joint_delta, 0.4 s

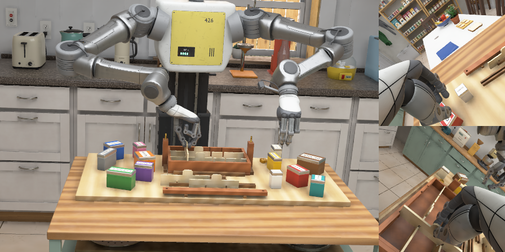R joints 53 56 -65 116 86 -47 -27, 550 -104 102, 2 7 -100, 3 100 7, 0, tips 17 43 134, 25 58 135, 7 57 135, -11 46 60. L joints 70 59 -87 110 35 -55 81, 701 187 161, 7 -1 -100, -99 13 -7, 15, tips 16 -35 134, 25 -66 135, 7 -66 135, -11 -43 71. Torso joints 829. Base. Camera 2474 -485 715, -94 19 -27, 18 98 5

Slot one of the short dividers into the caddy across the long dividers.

R488489492485489509489500t499518493i499491497m499491495r500499501 L500500500500500500500501t500500500m500500500r500500500 B500500500
